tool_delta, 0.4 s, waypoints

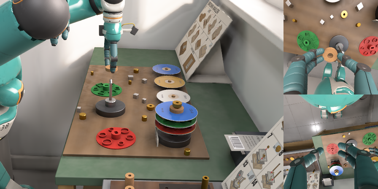R -203 260 878, 0 100 0, 7 0 100, 37, tips 0 -28 145, 12 27 147, -12 27 147. L -78 412 1089, 0 100 0, 20 0 -98, 33, tips 0 25 145, 12 -24 146, -12 -25 146. Base. Camera 567, 2 43 90, 100 -5 0

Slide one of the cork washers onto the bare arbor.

R500500500500500500499t500500500i500500500m500500500 L493540503499500500485t500495499i500503500m500504500 B500500500
